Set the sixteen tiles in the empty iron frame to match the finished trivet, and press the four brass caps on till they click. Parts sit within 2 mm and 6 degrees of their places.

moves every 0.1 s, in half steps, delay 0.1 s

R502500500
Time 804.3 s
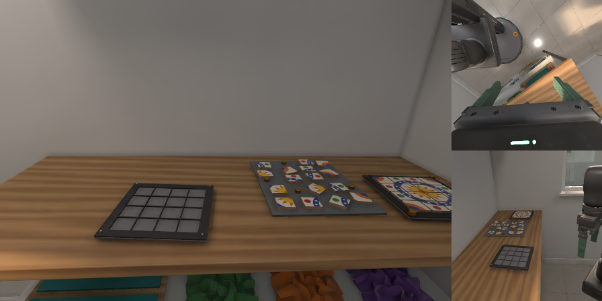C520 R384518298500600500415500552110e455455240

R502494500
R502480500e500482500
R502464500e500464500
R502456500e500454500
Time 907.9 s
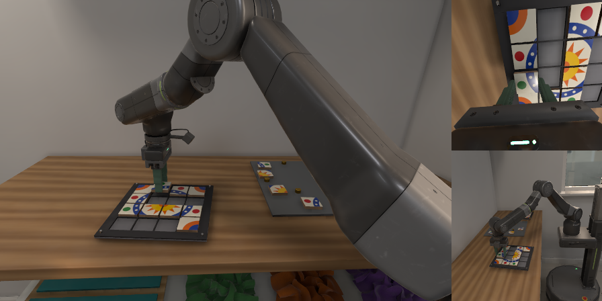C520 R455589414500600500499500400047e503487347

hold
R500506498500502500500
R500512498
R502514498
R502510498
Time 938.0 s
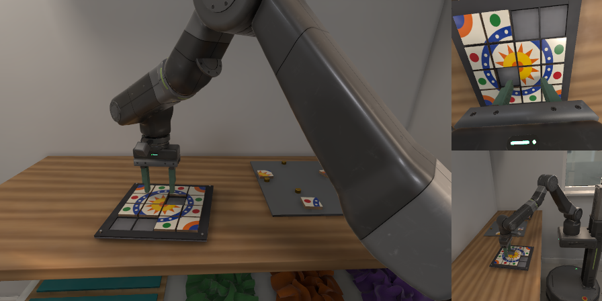C520 R458585403500600500400500502057e506479339

R588488549
R592496552500498500500
R592498552500496500500
R592498552
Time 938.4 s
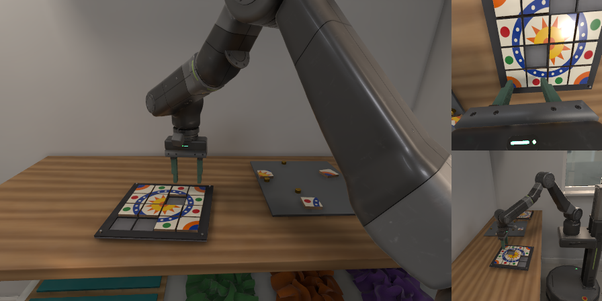C520 R477583414500600500400500500057e515476344

R594498552502498500500
R594498552502496500500
R592498552
R592498554500498498500
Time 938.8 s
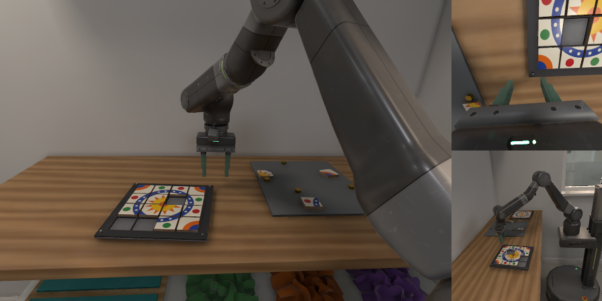C520 R496583425499600500400499497057e524475351

R594498552500498498500
R594498552500496500500
R592498552
R592502552502498500500
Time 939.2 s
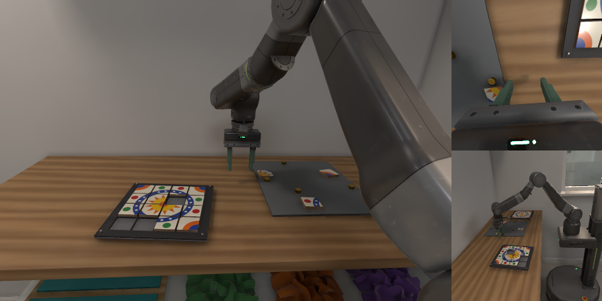C520 R516583437500600500400500495057e533477358

R590506551502496500500
R579516544
R562524534500498498500
R536526518500498498500
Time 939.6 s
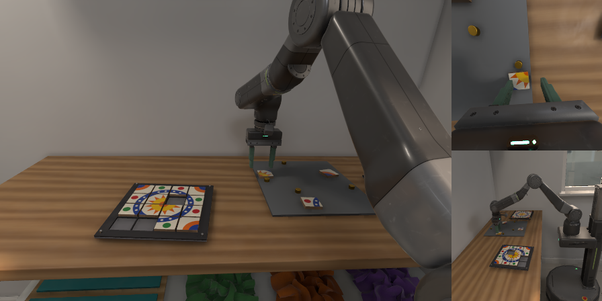C520 R534586447500600500400500493057e541481366

R513520507
R502510500502498500500
R500502498
hold
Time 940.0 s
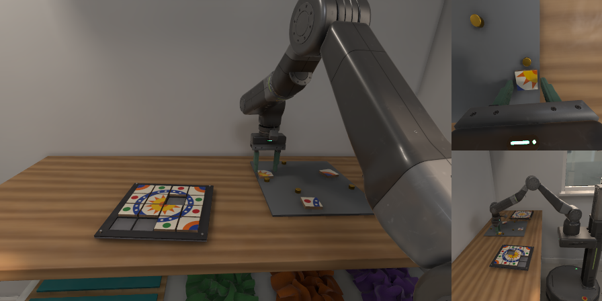C520 R537590449500600500400500491057e543484369

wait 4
R500498498
hold
hold
hold
R502508498
R502516498
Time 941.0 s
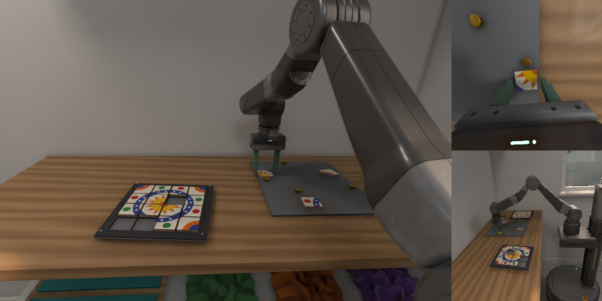C520 R537590449500600501400500491057e543484369

R502514498
hold
R500500498
R500500498500500500481
hold
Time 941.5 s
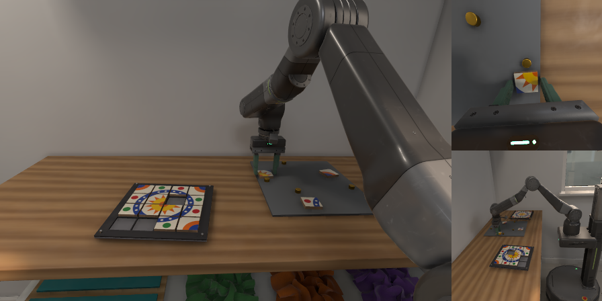C520 R537592449500600501400500491057e542485370

hold
hold
hold
hold
R502482498
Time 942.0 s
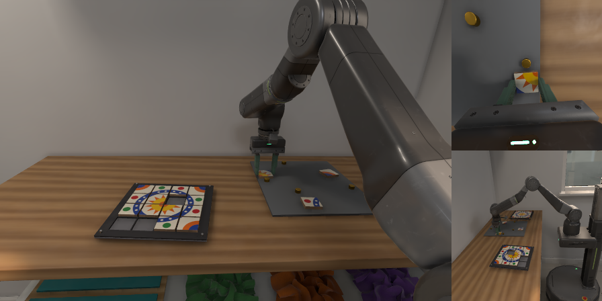C520 R537592449500600500400500491047e542485370

R498466496
R478456482
R454460467500502500500
R432472451500504500500
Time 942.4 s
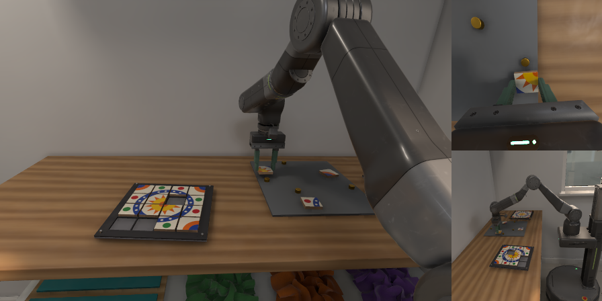C520 R535587448500600500400500491047e542482367

R419484440500504500500
R415494437
R415498437498504500500
R415498437
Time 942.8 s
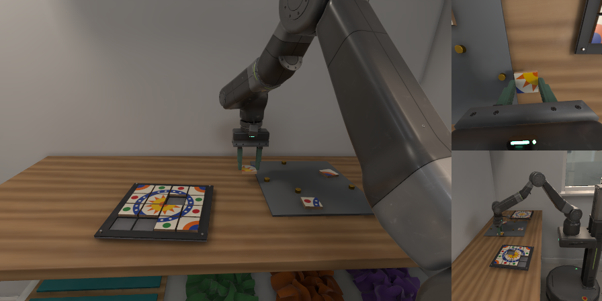C520 R518583436501600501400501493047e535476358

R413498437500504502500
R413498437
R414498435500502500500
R415498437500504500500
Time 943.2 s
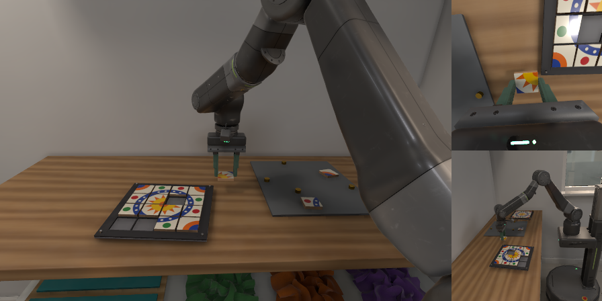C520 R500583423500600500400500496047e526473350

R415498437
R415498437498504502500
R417502439
R426510446500502500500
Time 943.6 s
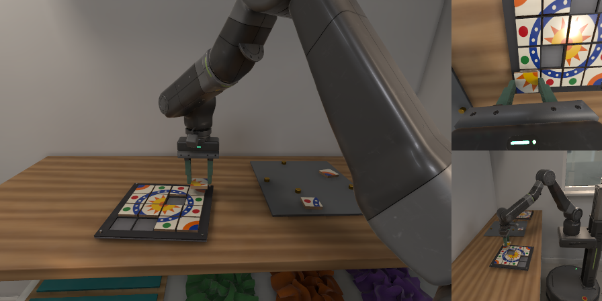C520 R481583410500600500400500499047e518473343

R441516456500504500500
R465520472
R487518487500502502500
hold
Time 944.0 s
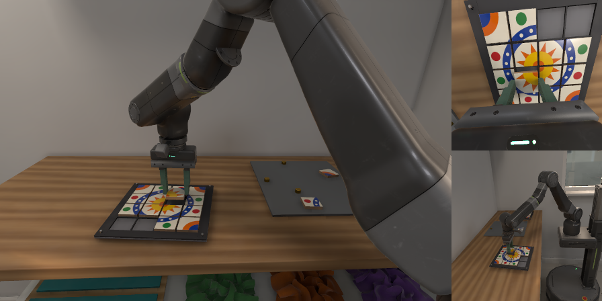C520 R467587401501600500400501501047e511475339

hold
hold
hold
R502506498
R504512500
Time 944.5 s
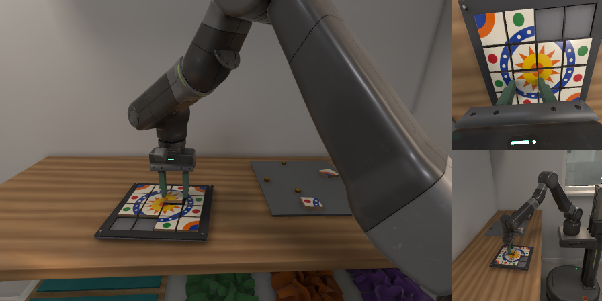C520 R467588401500600500400500502047e510475339

R504512500
R502506500
hold
hold
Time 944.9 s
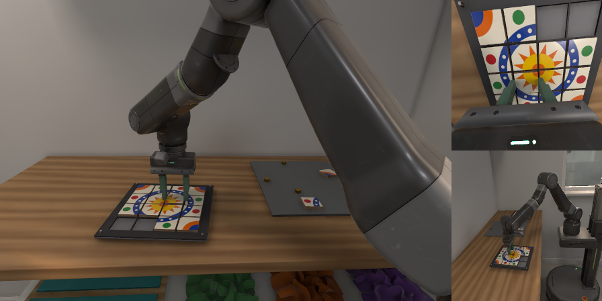C520 R467591401500600500400500502047e510476340

R502500498500500500510
hold
hold
hold
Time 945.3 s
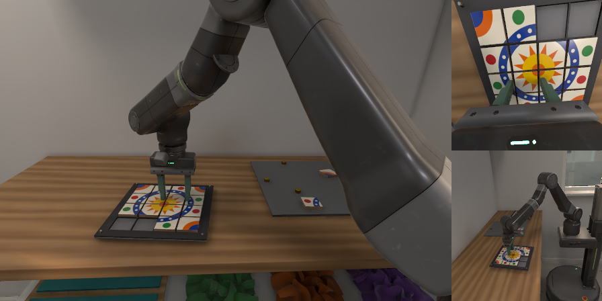C520 R467591401500600500400500502057e509476340

hold
hold
R502482498
R506468501
R531462511500498500500
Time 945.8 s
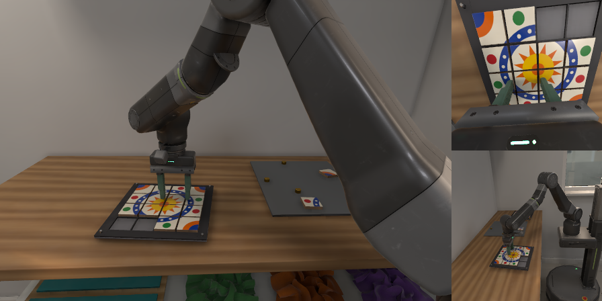C520 R467589401500600500400500502057e510476340

R563470523500494500500
R588480535500492500500
R601490539500492500500
R605494543500494500500
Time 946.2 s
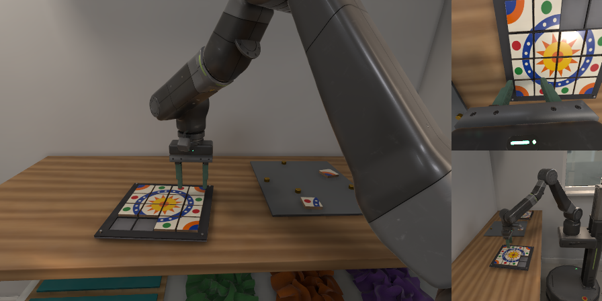C520 R481583407500600500400500497057e517471340

R605498543500494500500
R605498543500494500500
R607498543500492500500
R607498543500492500500
